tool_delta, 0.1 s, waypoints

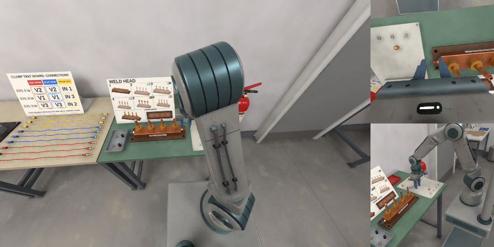R 4 557 455, 0 100 0, -100 0 -7, 30. Base. Head -2 50. Camera 678, 0 76 65, 100 0 0

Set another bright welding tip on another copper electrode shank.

R508448519501500502500 B500500500 E501500
